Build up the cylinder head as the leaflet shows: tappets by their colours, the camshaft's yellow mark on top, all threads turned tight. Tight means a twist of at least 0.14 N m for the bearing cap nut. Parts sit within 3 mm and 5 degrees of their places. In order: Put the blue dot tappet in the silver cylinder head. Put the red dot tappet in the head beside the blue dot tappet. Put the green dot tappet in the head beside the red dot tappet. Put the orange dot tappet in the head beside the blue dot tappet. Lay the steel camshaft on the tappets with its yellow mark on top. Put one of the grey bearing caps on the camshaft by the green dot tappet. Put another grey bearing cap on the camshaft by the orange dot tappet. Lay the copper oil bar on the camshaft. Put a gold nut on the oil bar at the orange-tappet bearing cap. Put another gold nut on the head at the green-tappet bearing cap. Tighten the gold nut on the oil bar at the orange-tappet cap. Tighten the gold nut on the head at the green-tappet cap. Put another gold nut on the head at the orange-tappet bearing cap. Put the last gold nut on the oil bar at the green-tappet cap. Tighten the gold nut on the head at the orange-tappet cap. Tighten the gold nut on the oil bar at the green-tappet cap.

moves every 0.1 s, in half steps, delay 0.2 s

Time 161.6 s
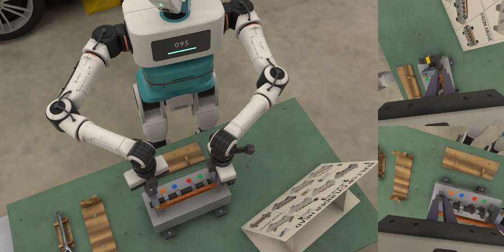C557 R465798374500600500588500548012e401737414 L522797382500600500529500404012e565738442

R500500500500616498500 L500500500500616500500
R500500500500618498500 L500500500500616500500
R500500500500616498500 L500500500500616500500
R500500500500616500500e500498500 L500500500500616500500
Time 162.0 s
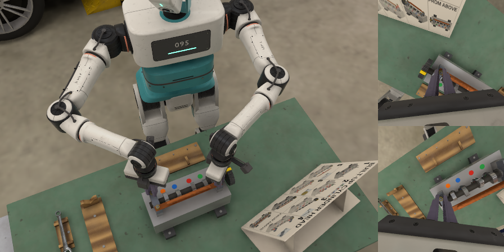C557 R465798374500600500592500461012e402738414 L522797382500600500444500417012e566737442

R498500500500616500500 L500500500500616500500
R498500500500616500500 L500500500500616500500
R498500500500616500500 L500500500500616500500
R498500500498616500500 L500500500500618500500
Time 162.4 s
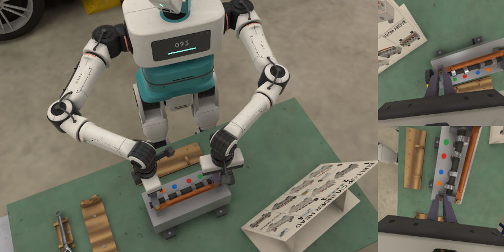C557 R465798374500600500540500408012e402738414 L522797382500600500402500479012e566736442

R498500502498618500500 L500500500500618500500
R498500502500618500500 L500500500500616500500
R498500502500616500500 L500500500500616500500
R498500502500616500500 L500500500500616500500
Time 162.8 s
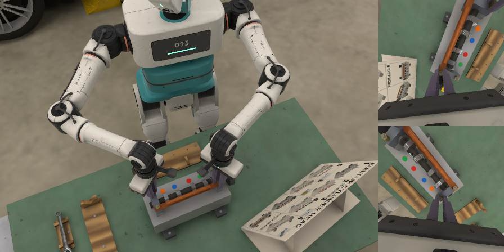C557 R465798374500600500446500416012e402739414 L522797382500600500428500570012e566735443

R498500502500616500500 L500500500500616500500
R498500502500616500500 L500500500500616500500
R500500504500616498500 L500500500500616500500
R500500504500616498500 L500500500500616500500
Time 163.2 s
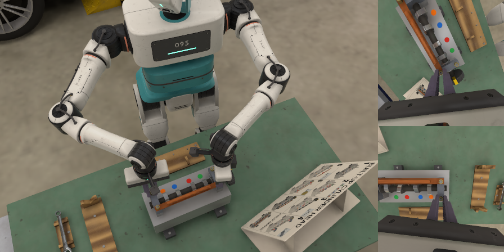C557 R465798374500600500401500488012e402741414 L522797382500600500507500600012e566734443

R500500504500616500500e500500500 L500500500500616500500
R500500504500616500500 L500500500500616500500
R500500502500616500500 L500500500500616500500
R500500502500616500500 L500500500500616500500
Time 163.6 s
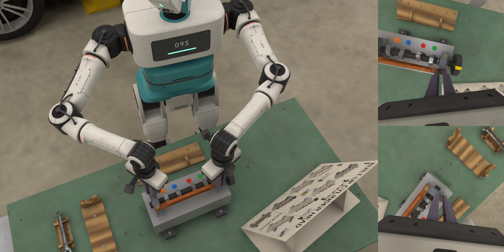C557 R465798374500600500427500568012e402742415 L522797382500600500581500559012e566734442

R502500502500608498510 L500500500500610500510
R502500502500568498508 L500500500500568500508
L500500500500524500500
hold
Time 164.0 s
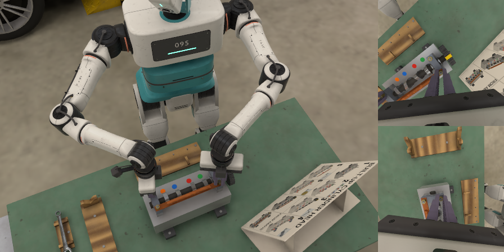C557 R464798374500600500498500600012e402743415 L522797382500600500598500482013e566733442

R502500502500500500500
hold
R498500500500492500500 L500500500500492500500
R498500500500450500500 L500500500500452500500
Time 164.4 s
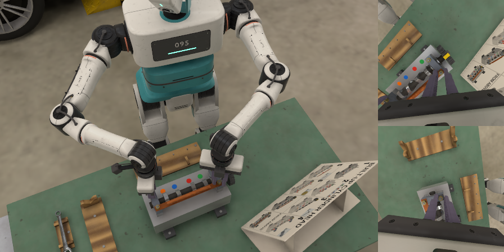C557 R465798374500600500503500600020e402743415 L522797382500600500598500478020e566733442

R500500500500408500500 L500500500500408500500
R500500500500388500500 L500500500500388500500
R500500498500384500500 L500500500500384500500
R500500498500384502500e500494500 L500500500500384500500e500510500
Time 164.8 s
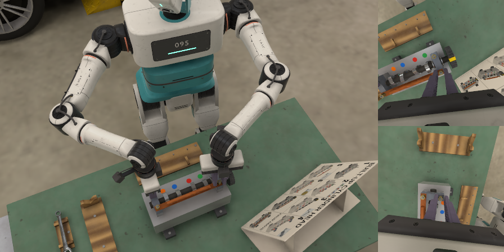C557 R465798375500600500458500591020e402743415 L522797382500600500597500524020e566733442

R500500500500384502500 L500500500500384500500
R502500500500384500500 L500502500500384500500
R500500500500384500500 L500500500500384500500
R500500500500384500500 L498500500500384500500
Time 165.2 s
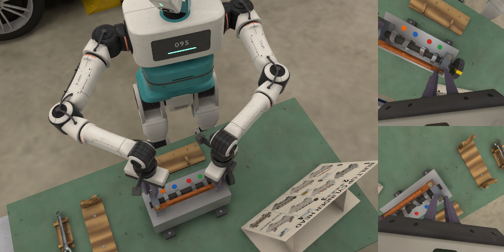C557 R465798374500600500407500536020e402741415 L522797382500600500554500584020e566735442

R500500500500384500500 L500500500500382500500
R500500500500384502500 L500500500500382500500
R500500500500382502500 L500500500500384500500
R500500500502382500500 L500500500500384500500
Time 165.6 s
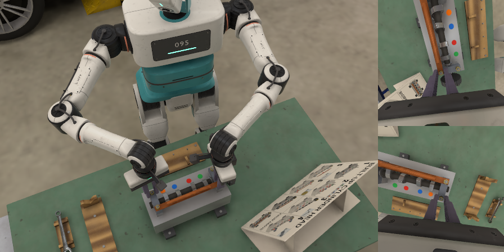C557 R465798374500600500418500443020e402740415 L522797382500600500460500591020e566735442

R500500500502384500500 L500500500500384500500
R500500500500384500500 L500500500500384498500
R500500500500384500500 L502500500500384498500
R500500500500384500500 L500500500498384500500
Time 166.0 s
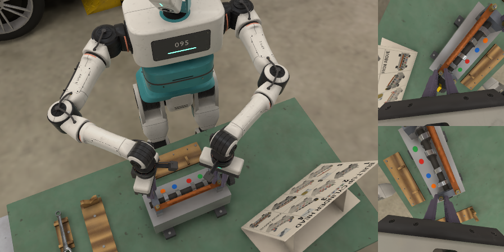C557 R465798374500600500491500400020e402740414 L522797382500600500404500528020e566736442

R500500500500384502500 L500500500498384500500
R500500500500384502500 L500500500500384500500
R500500500500384500500 L500500500500384500500
R500500500500384500500 L500500500500384500500
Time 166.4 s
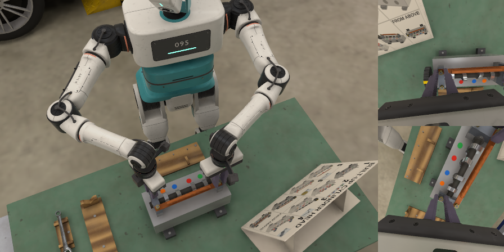C557 R465798374500600500571500429020e402739415 L522797382500600500417500445020e566736443

R500500500500384502500 L500500500500384500500
R500500500500384502500 L500500500500382500500e496514500
R500500500502390500480 L500500500500390500480
R500500500502432500500 L500502500500432500500
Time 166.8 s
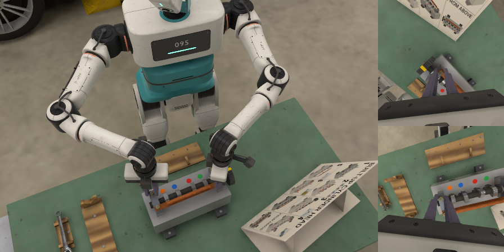C557 R465798374500600500600500508020e401738415 L522797382500600500489500401020e566737442

R500500500500476500500 L500500500500476500500
hold
hold
hold
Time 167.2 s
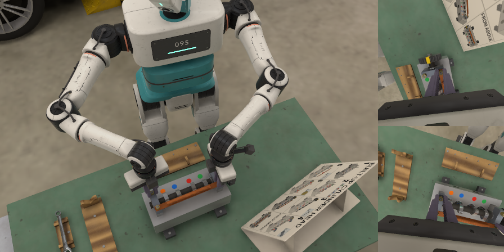C557 R465798374500600500588500548012e401738414 L522798382500600500530500405012e565739443

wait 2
R500500500500548500500 L500500500500548500500
R500500500500596500500 L500500500500596500500
R500500500500614500500 L500500500500614500500
R500500500500616500500 L500500500500616500500
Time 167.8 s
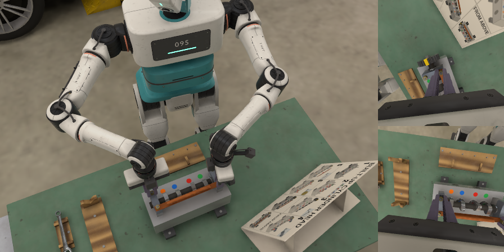C557 R465798374500600500597500525012e401738414 L522798382500600500506500400012e565739443

R500500500498616500500 L500500500500616500500
R500500500498616500500e498496500 L500500500500616500500
R500500500500616500500 L500500500500616500500
R498500500500616498500 L500500500500616500500
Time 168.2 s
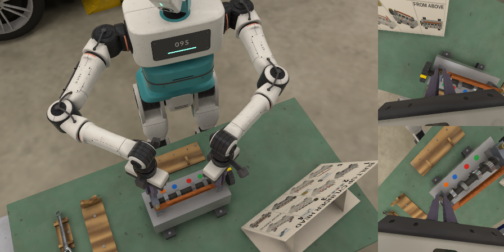C557 R465798374500600500582500443012e402739414 L522798382500600500428500431012e566737443

R498500500500616498500 L500500500500616500500
R498500500500616500500 L500500500500616500500
R498500500500616500500 L500500500500616500500
R498500502500616500500 L500500500500616500500
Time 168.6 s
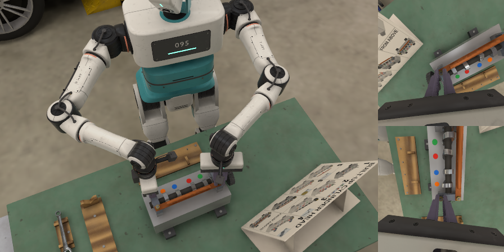C557 R465798374500600500509500400012e402739414 L522798382500600500401500511012e566737442

R498500502500616500500 L500500500500616500500
R498500502500616500500 L500500500500616500500
R498500502500616500500 L500500500500616500500
R498500502500616500500 L500500500500616500500
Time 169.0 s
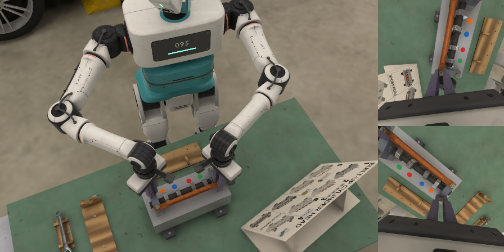C557 R465798374500600500430500429012e402740414 L522798382500600500444500583012e566736442

R498500502500616500500 L500500500500616500500
R500500502500616500500 L500500500500616500500
R500500502500616500500 L500500500500616500500
R500500502500616500500 L500500500500616500500
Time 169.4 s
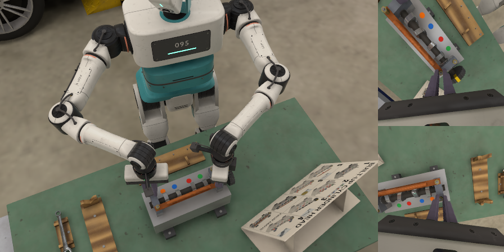C557 R465798374500600500400500508012e402741414 L522798382500600500527500596012e566735443

R500500502500616500500 L500500500500616500500
R500500502500608500500e500498500 L500500500500610500500
R500500502500568500500 L500500500500570500500
R500500502500528500500 L500500500500528500500
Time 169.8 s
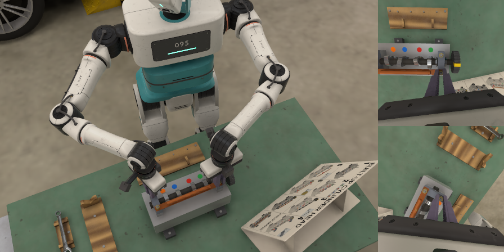C557 R465798374500600500433500574012e402743415 L522798382500600500586500552012e566734443

hold
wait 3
L500500502
hold
hold
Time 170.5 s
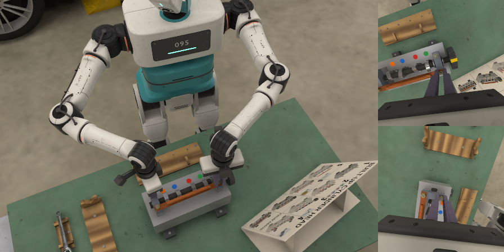C557 R465798374500600500458500591013e402742415 L522798382500600500597500523013e566734442

R498500500500500500510 L498500502500502500510
R498500500500500500507 L498500502500502500507
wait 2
L500500502
hold
R502496500 L500496500
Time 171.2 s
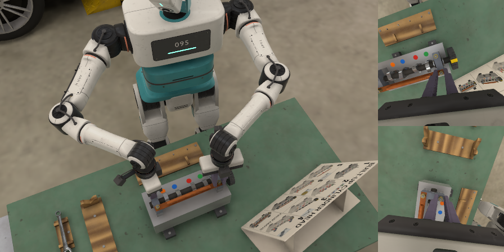C557 R464798374500600500458500591020e402742415 L521798382500600500597500523020e566734442

R502488500 L498490500
R500476502 L500476502
R498462502 L502462504
R487448509 L507448514
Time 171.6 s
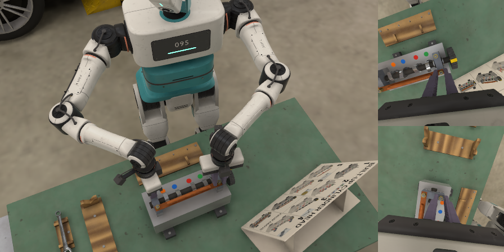C557 R465797374500600500458500591020e402742415 L521796382500600500597500522020e566733443

R473436520e473464508 L512438529
R457436535500500500540e449448518 L520436551500500500540
R440446551e430450533 L528444574
R428460562e421470542 L533458588e573480537
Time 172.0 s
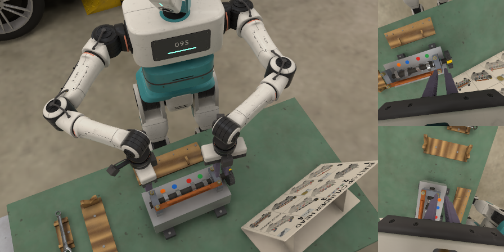C557 R461785377500600500458500591020e399736415 L523784387500600500597500522020e570728444

R427472564 L533472592e573478543
R438482555 L528482580e559484538
R457492539 L520492555e536492525
R477496520 L510496529
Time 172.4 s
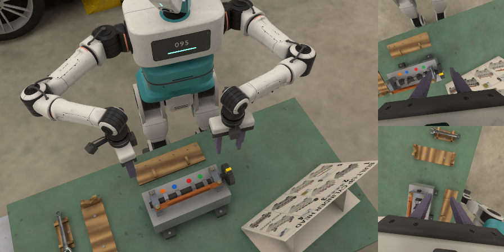C557 R448777389500600499458501591060e383729424 L529776403500600499597500522058e586723452

R490500507 L505500512
hold
hold
hold
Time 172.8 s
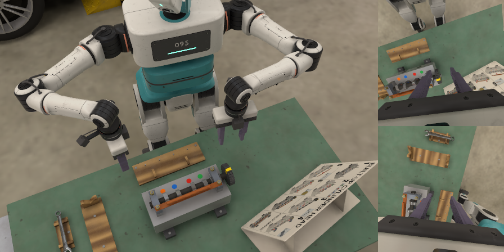C557 R441776394500600499458501591060e377729429 L532775411500600499597500522060e591722456

hold
hold
L500502498
hold
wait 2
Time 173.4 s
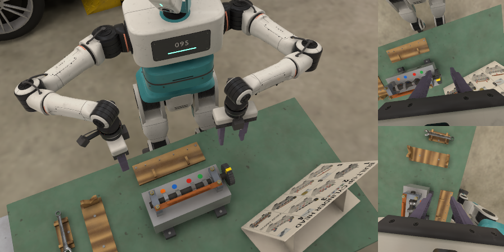C557 R441776394500600500458500591060e378729428 L532775411500600500597500522060e591722456

hold
hold
hold
hold
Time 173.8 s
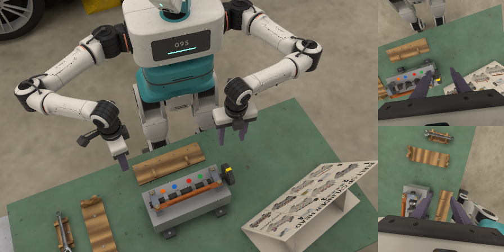C557 R441776394500600500458500591060e378729428 L532775411500600500597500522060e591723455

hold
hold
hold
hold
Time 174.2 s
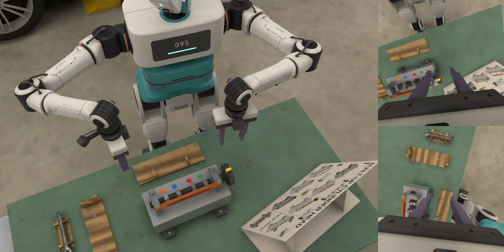C557 R441776394500600500458500591060e378729428 L532775411500600500597500522060e591723455

done
